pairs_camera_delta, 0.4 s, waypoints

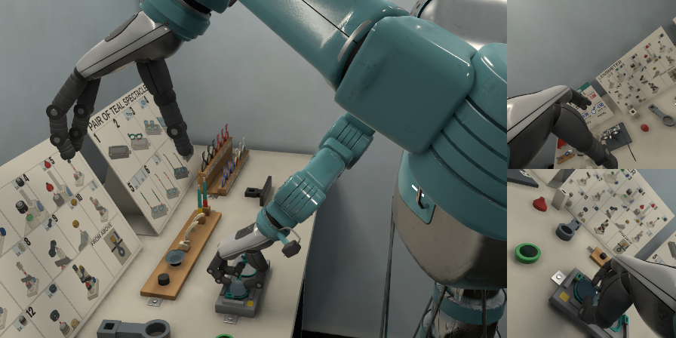R -29 222 919, -1 91 41, -98 -9 19, 12, tips 17 28 106, 18 66 107, 6 43 74. L -131 -26 510, -1 91 41, 100 2 -3, 96, tips 15 12 123, 21 -106 124, 4 -106 125. Base. Camera 1361, 1 -91 -41

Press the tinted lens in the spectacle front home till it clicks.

R: position x=+0 y=+9 z=+3 grip=+1 thumb thumb_x=+0 thumb_y=+0 thumb_z=+0 index index_x=+0 index_y=+0 index_z=+0 middle middle_x=+0 middle_y=+0 middle_z=+1 | base forward=+0 left=+0 turn_left=+0.0
